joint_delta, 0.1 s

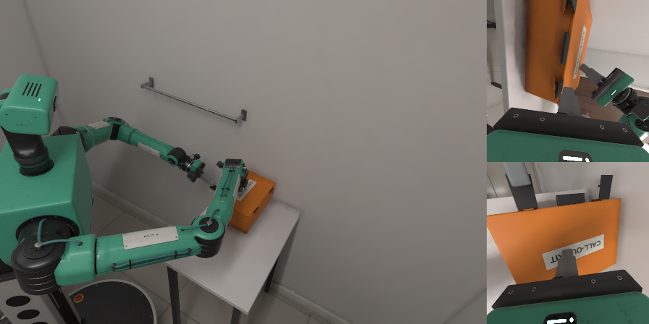R joints 83 2 -89 62 74 -63 -68, 736 130 149, 32 27 -91, 69 59 42, 0. L joints 41 61 -59 113 -122 19 -86, 623 201 151, 66 -65 -38, 23 -30 93, 0. Torso joints 655. Base. Camera 319 -752 1063, 34 72 -61, 93 -35 10

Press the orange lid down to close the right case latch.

R496498499497498503499504 L500500500500500500500501 B500500500
